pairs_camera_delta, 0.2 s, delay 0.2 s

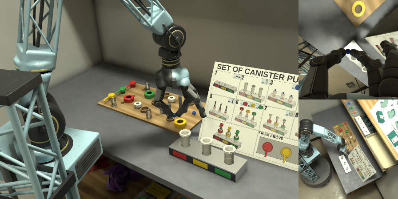R 89 42 1246, 9 87 48, 99 -12 2, 9, tips 0 -18 175, 30 94 176, 0 15 178, -30 95 176. Camera 1637, -10 -87 -48

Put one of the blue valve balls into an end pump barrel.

position x=+32 y=+36 z=-38 rotation rx=-0.5 ry=+0.2 rz=-0.1 grip=-9 thumb thumb_x=+0 thumb_y=+7 thumb_z=-2 index index_x=+0 index_y=+1 index_z=+0 middle middle_x=+0 middle_y=-11 middle_z=-4 ring ring_x=+0 ring_y=+0 ring_z=+0
